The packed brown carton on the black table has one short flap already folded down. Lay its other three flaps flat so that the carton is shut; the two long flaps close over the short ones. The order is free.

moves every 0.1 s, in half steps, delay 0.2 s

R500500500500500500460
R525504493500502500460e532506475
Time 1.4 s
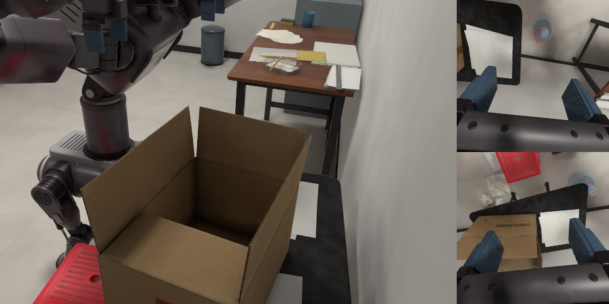C531 R433572486500600500527499596094e359560458 L493569559500600500527500596094e536537632

R563512483500502500460e582516439
R594518476500504500500e617522424
R604520473500504500460e626524433
R605520475500504500460e613510454
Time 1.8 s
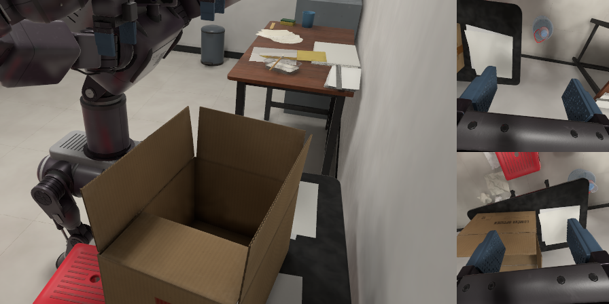C531 R444574483500600501529499596075e373563448 L493569559500600500527500596094e536537632

R607520474498504501460e596494470
R607522474499506498460
R606524473499506498469
R605526471
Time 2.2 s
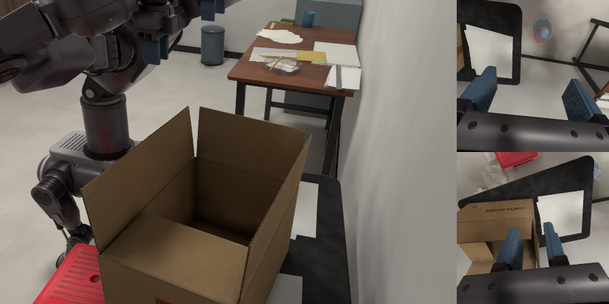C531 R466578478500600501532500595017e395563441 L493569559501600500527500596094e536537632

R605526471500504500500
R604526473499504498500
R604528473499504498500
R604530473499504498500
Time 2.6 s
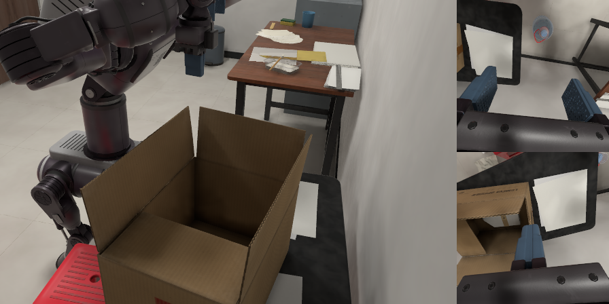C531 R489583472500600501535500594000e413562439 L493569559501600500527500596094e536537632

R603530472499506498500e583498509
R603532472e579496511
R602532472499504498500e578492518
R595534473498504501500e573492520
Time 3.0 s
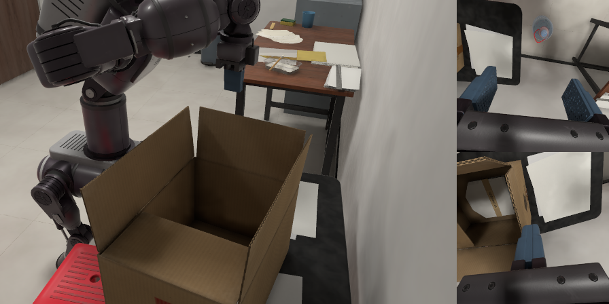C531 R511589466500600501538500593000e431562441 L493568559501600500527500596094e536537632

R583532476500504500500e564498520
R556522484499504498500
R525510491
hold
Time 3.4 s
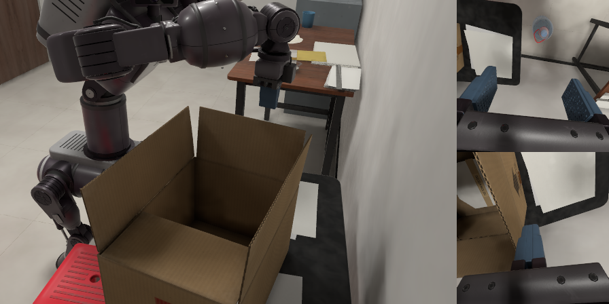C531 R528596462499600500541500591000e445562445 L493569559501600500527500596094e536537632

hold
hold
hold
hold
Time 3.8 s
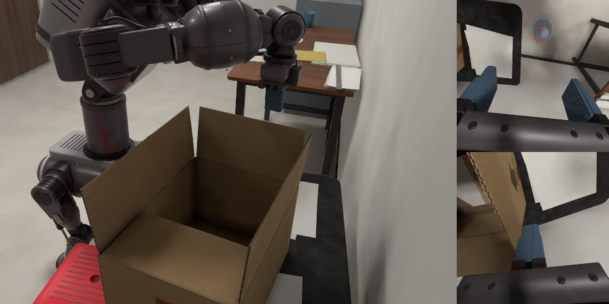C531 R528596461500600500541500591000e445562445 L493569559500600500527500596094e536537632

hold
R499500498
hold
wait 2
R497536493
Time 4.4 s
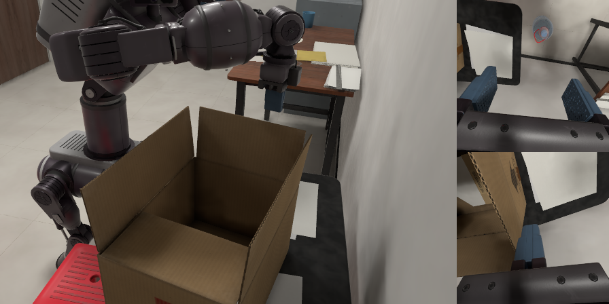C531 R528596461500600500541500591000e445562445 L493569559500600500527500596094e536537632

R491570480
R479570452
R470544428
R462526414
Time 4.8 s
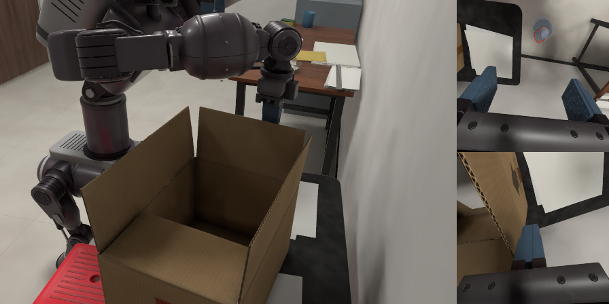C531 R526607456500600500541500591000e442564443 L493569559500600500527500596094e536538632

R461522412
R463536418
R467552425
R473564440
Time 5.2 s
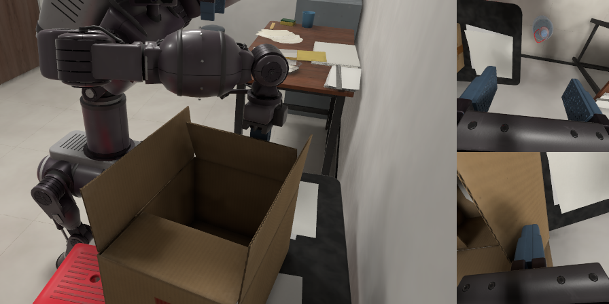C531 R518613439500600500541500591000e433565440 L493569559501600500527500596094e536537632

R479570452
R487566471
R493554485
R498536495500498500500
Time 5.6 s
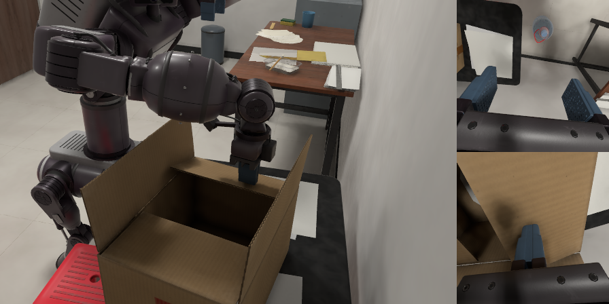C531 R514627428500600500541500591000e430567439 L493569559500600500527500596094e536537632

R497518499
R494476501498500496500
R486434504498500495500
R476406506498500495500
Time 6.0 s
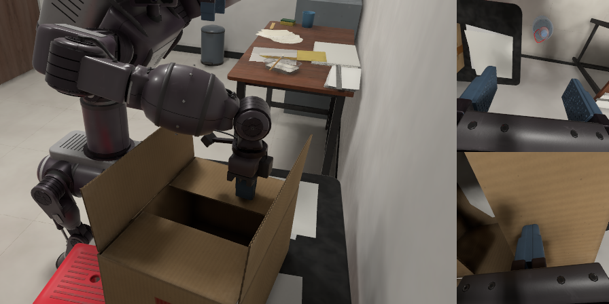C531 R513630428501600500541500591000e429567439 L493569559500600500527500596094e536537632

R467402510498500495500
R458406510498500495500
R448412512498500496500
R437420517498500496500
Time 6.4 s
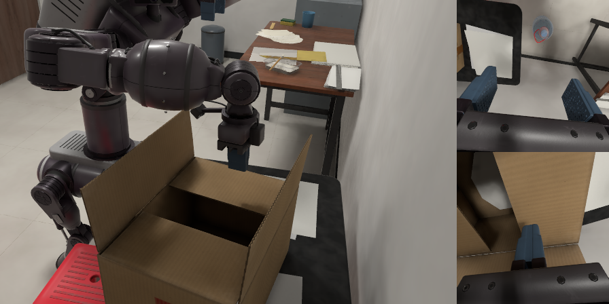C531 R506610429505600498540500592000e418565438 L493569559500600500527500596094e536537632

R428428519498500495500
R418442521498502495500
R411456522498502496500e417518506
R406470524498500496500e411520511
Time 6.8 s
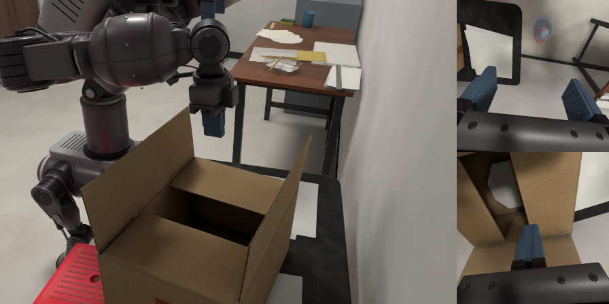C531 R491595433509599496541500591000e403568438 L493569559500600500527500596094e536537632

R401482524498500496500e409522517
R399494525498500495500e401530522
R401504524e405534527
R412512524498500496500e413536530
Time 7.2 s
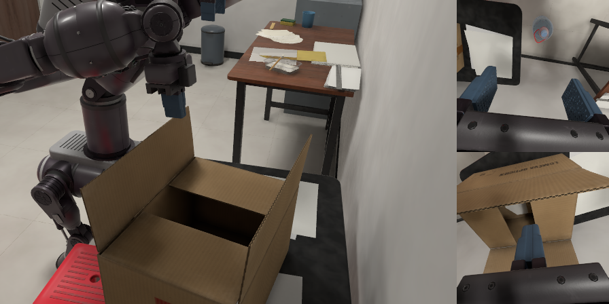C531 R471591439513599494541500591000e384573442 L493569559500600500527500596094e536537632

R428514519500500496500e426530531
R457510511e456518520
hold
R501502502
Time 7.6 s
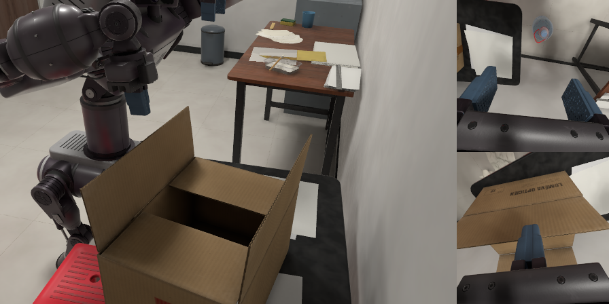C531 R456593443516598493541500591000e369579447 L493568559501600500527500596094e536537632

hold
R500506500
R505536498
R518570492498500501500
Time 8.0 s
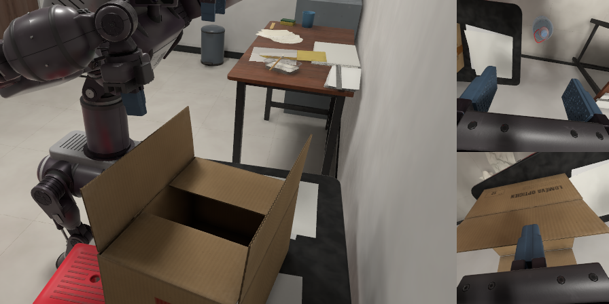C531 R456593443516599493541500591000e369579447 L493569559501600500527500596094e536537632

R544574480
R567554473
R583532465
R590520460
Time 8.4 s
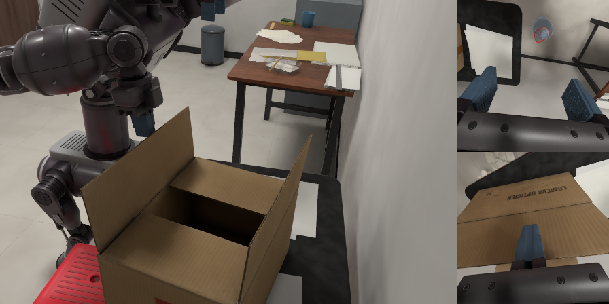C531 R464607439515599493541500591000e373579445 L493569559501600500527500596094e536538632

R588528461e577468477
R583542465
R569558469
R557570475499498498500
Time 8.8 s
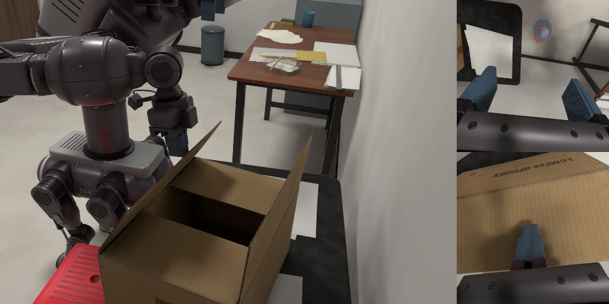C531 R482613431515599493541500591000e390573440 L493569559501600500527500596094e536537632

R536568482
R520554491
R509538496
R505528498
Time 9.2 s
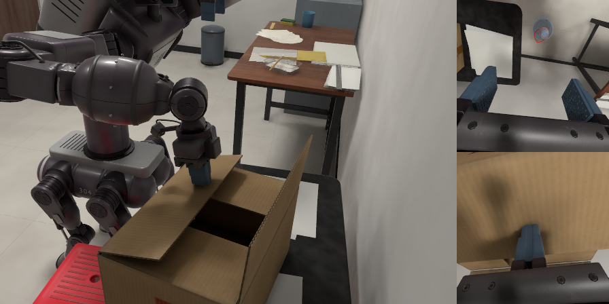C531 R491627428516599493540500592000e399571438 L493569559501600500527500596094e536537632

R503520497
R502506499
R509466496497506499500
R518422492497512497500
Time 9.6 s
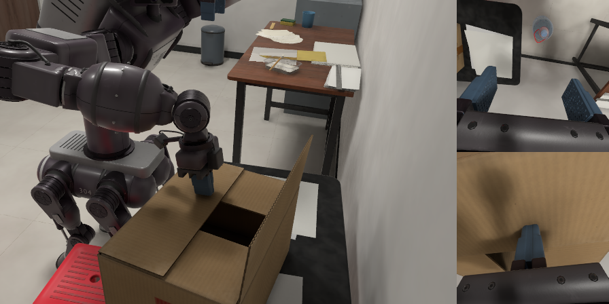C531 R492630427516598493540500591000e400571438 L493568559501600500527500596094e536537632

R530394489498514495500
R537394486498514495500
R550404480496514495500
R561414475496514495500
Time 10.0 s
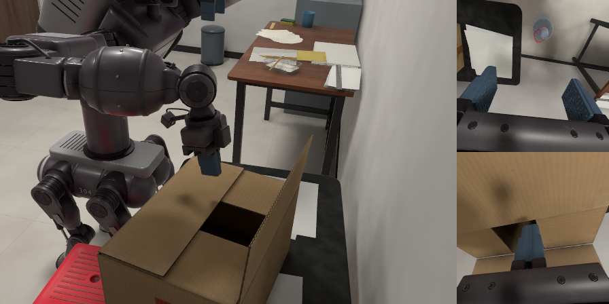C531 R499609424518598489550500587000e404570438 L493568559501600500527500596094e536537632

R575422471498512495500
R583434465498512495500
R592454461496514495500
R598470459496514495500e606476521
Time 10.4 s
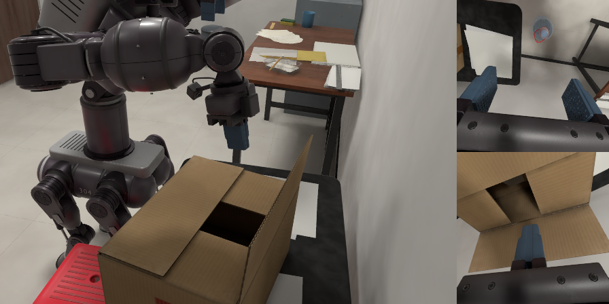C531 R512594418520597486557500582000e419564439 L493568559501600500527500596094e536537632

R601486457496514495500e612486529
R600500455496512495500e614494535
R594508460496512495500e608498542
R582514463496512495500e608508546
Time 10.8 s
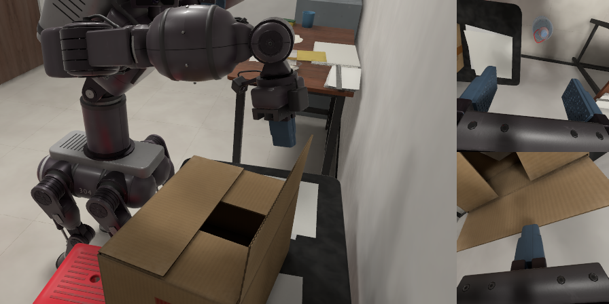C531 R534590409521596482565500576000e443560445 L493569559500600500527500596094e536538632

R564518472497508497500
R535518485497504499500
hold
hold
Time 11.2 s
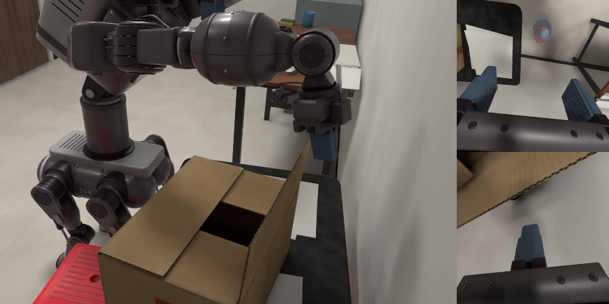C531 R547593403521595479569500572000e460562452 L494569559500600500527500596094e536538632

hold
R506510499
R504512498
R494536501
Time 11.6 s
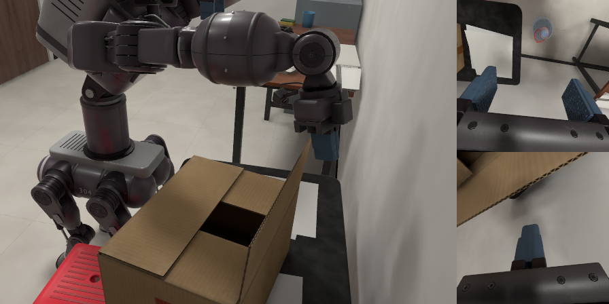C531 R547593403522595478569500572000e460562452 L493569559500600500527500596094e536538632

R484568503
R463582510
R440564522
R417530535
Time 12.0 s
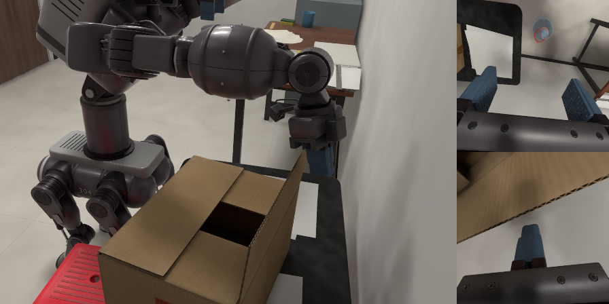C531 R541607405522595478570501572000e453564448 L493569559500600500527500596094e536538632

R408512539
R410522538
R417542535
R426558531
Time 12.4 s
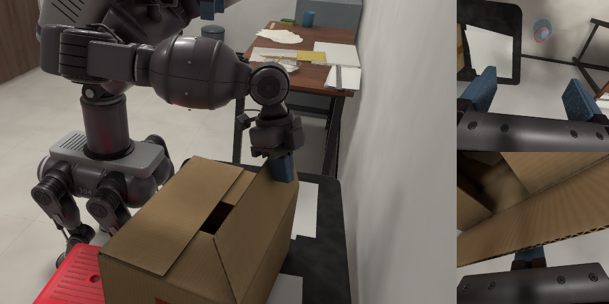C531 R525610412522595478569500572000e430564440 L493568559501600500527500596094e536538632

R438564528
R457566517
R476558511
R489542505
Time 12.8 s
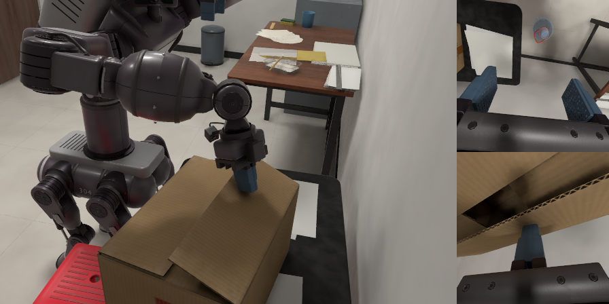C531 R512623418522595478569500572000e417567438 L493568559501600500527500596094e536538632

R493528503
R496518502
R497518499
R499518498
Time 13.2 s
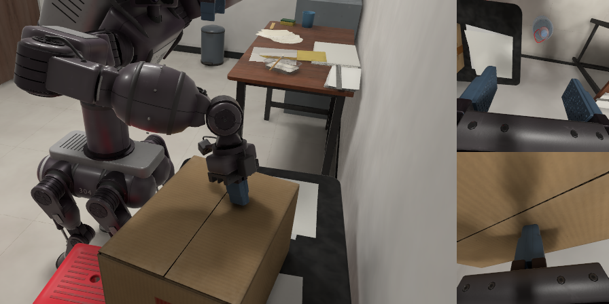C531 R510629419523595479570500572000e416568438 L493568559501600500527500596094e536538632

hold
hold
hold
R496478502501500502540
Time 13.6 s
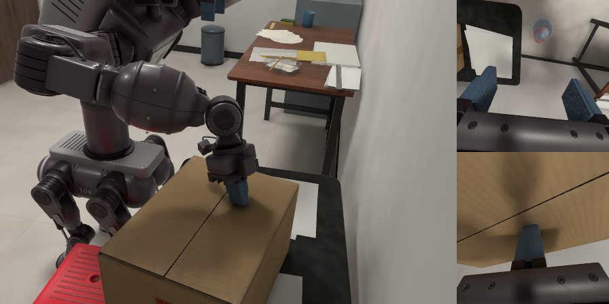C531 R510629419523595479569500572000e416568438 L493569559500600500527500596094e536538632

R492438508501500502540
R488400516499500498540
R475392528499500498540
R465404540500500500540
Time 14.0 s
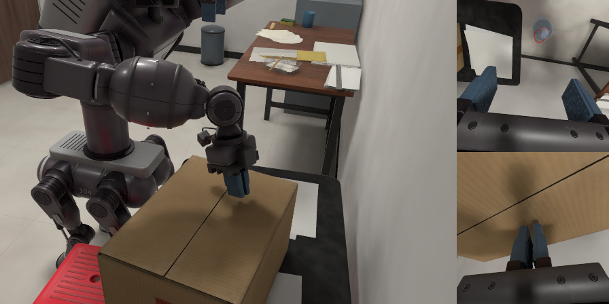C531 R509618421522595479569500572020e413568438 L493569559500600500527500596094e536538632

R461420546501500502540
R458432549500500500540
R458444549500500500531
R472470530
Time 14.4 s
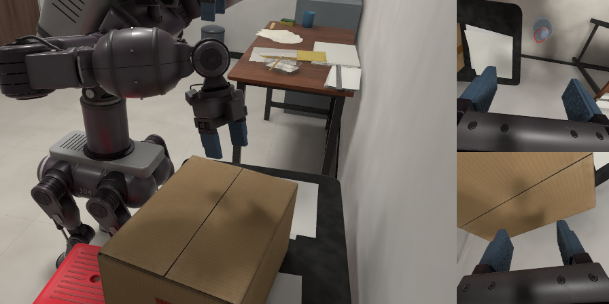C531 R501600430522595479569500572078e405570437 L493569559500600500527500596094e536538632

R491492510
hold
hold
hold
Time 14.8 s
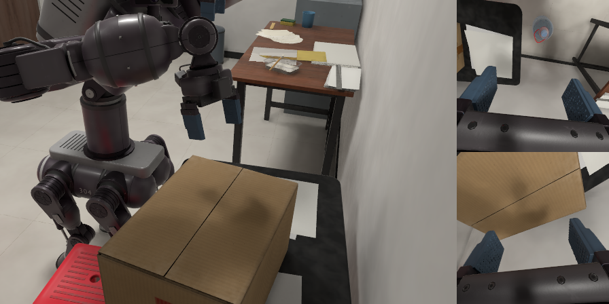C531 R497596434522595479569500572094e403571437 L493569559500600500527500596094e536538632

hold
R503504501
hold
hold
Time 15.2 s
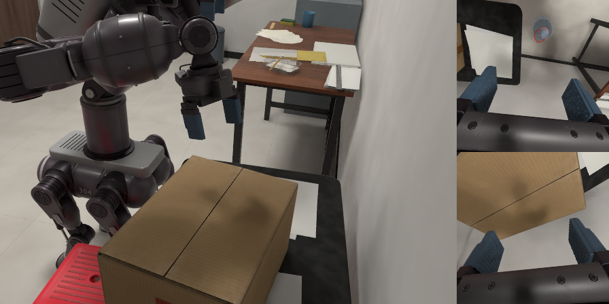C531 R497596434522595479569500572094e403571438 L493569559501600500527500596094e536538632

hold
hold
hold
hold
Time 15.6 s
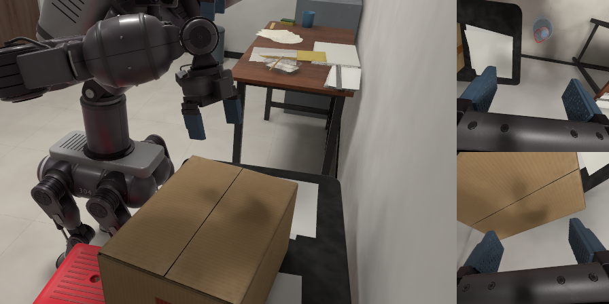C531 R497596434522595479569500572094e403571438 L493569559501600500527500596094e536538632

hold
hold
hold
hold
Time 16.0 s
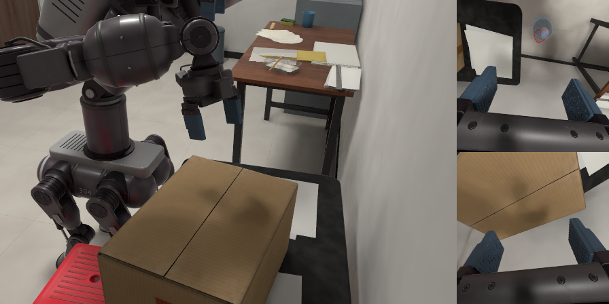C531 R497596434522595479569500572094e403571438 L493569559501600500527500596094e536538632

hold
hold
hold
hold
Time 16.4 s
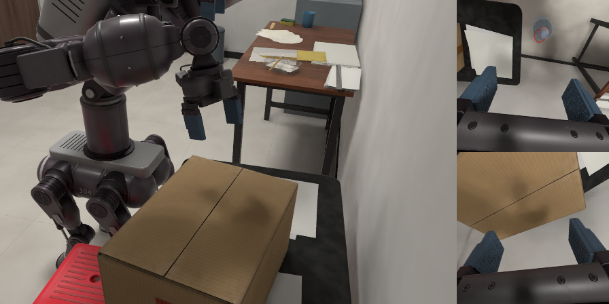C531 R497597434522595479569500572094e403571438 L493569559501600500527500596094e536538632

done
